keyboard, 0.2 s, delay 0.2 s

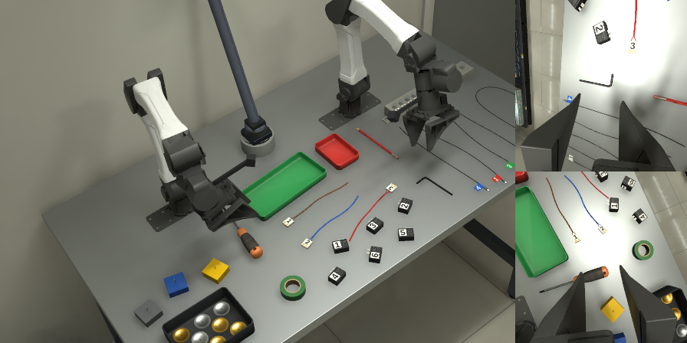R -150 1274 1106, 50 87 1, 36 -19 -91, 54. L 293 1323 1323, 12 91 -39, -51 39 76, 60. Camera 1441, -7 72 69, 99 10 0

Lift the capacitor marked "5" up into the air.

R> d22 r17 w28 i4 q11 l4 L> a5 f2 s17 e12 l5
